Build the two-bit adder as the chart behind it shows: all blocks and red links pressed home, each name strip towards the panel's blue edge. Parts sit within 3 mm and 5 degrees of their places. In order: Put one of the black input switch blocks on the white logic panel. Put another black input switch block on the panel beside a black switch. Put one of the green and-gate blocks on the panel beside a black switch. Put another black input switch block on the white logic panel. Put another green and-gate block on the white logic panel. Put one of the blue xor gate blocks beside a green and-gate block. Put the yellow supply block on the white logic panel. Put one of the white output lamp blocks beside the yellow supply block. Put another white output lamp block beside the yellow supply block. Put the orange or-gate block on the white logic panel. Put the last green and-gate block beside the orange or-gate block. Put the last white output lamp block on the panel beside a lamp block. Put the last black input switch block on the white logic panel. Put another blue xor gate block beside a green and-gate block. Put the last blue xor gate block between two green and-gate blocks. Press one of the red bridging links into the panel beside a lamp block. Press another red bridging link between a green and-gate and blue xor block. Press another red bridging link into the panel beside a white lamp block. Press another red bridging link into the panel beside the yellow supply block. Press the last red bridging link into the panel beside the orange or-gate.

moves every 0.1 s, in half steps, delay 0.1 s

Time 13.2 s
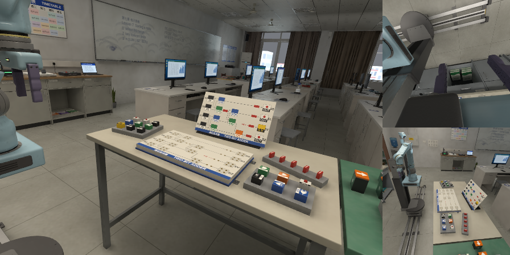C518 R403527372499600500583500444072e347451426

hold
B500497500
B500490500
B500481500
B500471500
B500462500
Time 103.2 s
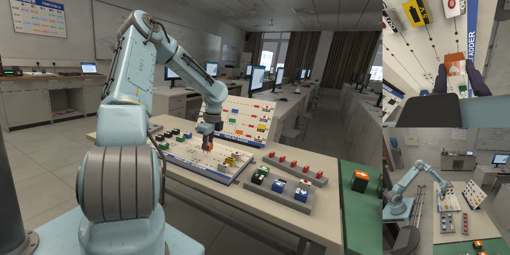C518 R519581444500600500444500417032e459487406

R472530510
R491518503
hold
hold
hold
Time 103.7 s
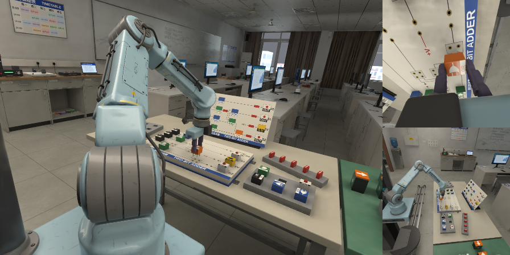C518 R513586446500600500445500417032e457490407

R499512496
R499524491
R500522494
R501512498
R500512500
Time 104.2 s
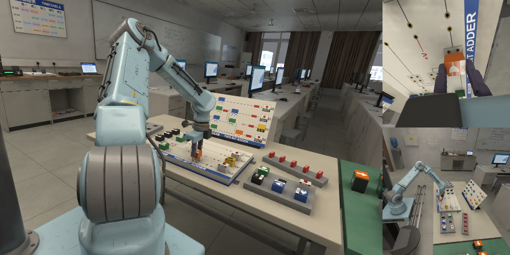C518 R513590445500600500445500417032e457491408

R500516500
R500522500
R500526500502500501500
R500524500e501518511
R499520502
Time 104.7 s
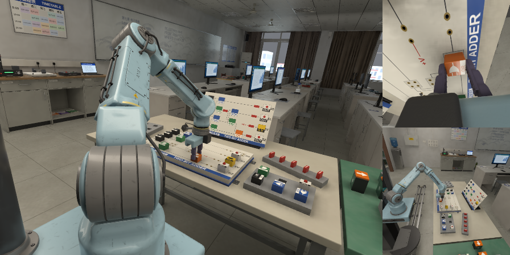C518 R513594444500600500445500417032e458494410

R499508502
R499498502
R499494502
hold
hold
R499494502500500500513
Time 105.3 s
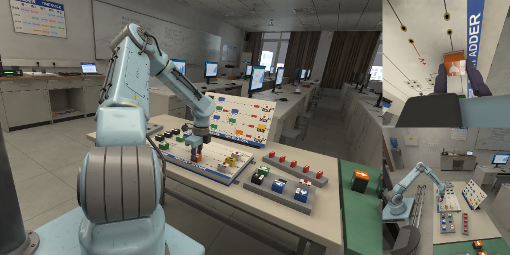C518 R513594444500600500445500417032e457494410

hold
R500496500
hold
R502488501
R501462503
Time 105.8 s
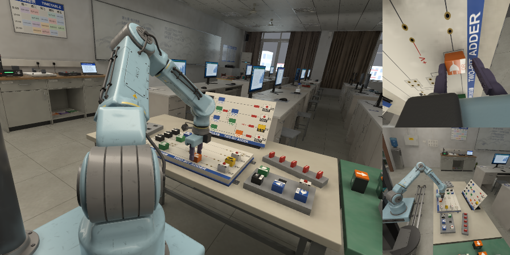C518 R513593445500600500445500417046e457493409

R522446497500488500500
R556446485500468500500
R585460473500448500500
R597478469500434500500
R603492469500426500500
